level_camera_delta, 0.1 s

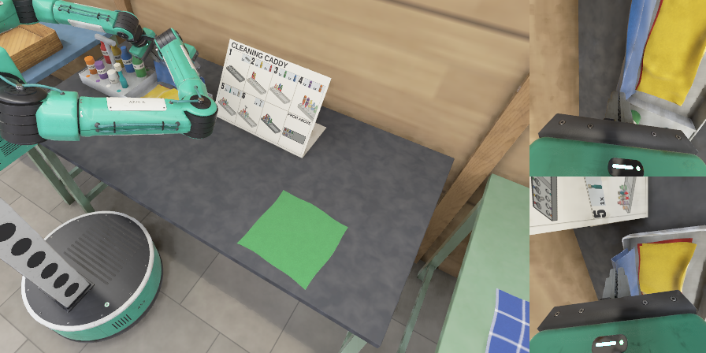R -268 859 1158, 24 89 38, -46 45 -76, 2. L -435 860 1264, 24 89 38, -48 45 -75, 2. Base. Camera 1008, 0 79 61, 100 0 0

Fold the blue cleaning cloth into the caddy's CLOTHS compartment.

R500501501500500500499 L501501501500500500498 B500500500
